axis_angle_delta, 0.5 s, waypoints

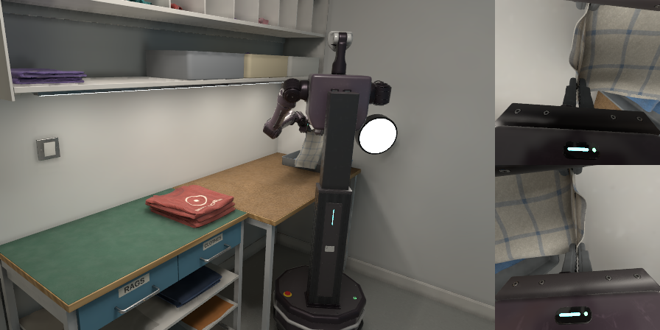R 649 -56 1055, 75 -43 -50, 44 -25 86, 3. L 707 42 1056, 75 -43 -50, -44 25 -86, 4. Base. Camera -1855 361 1517, 96 4 -28, 5 -100 3

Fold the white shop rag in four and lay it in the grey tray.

right position: -0.3 0.1 0.2; rotation: -0.08 -0.76 -0.65 0.2; gripper: 0.1
left position: -0.3 0.1 0.2; rotation: -0.23 -0.97 0.02 0.2; gripper: 0.3
base: 1.6 -0.7 -0.2
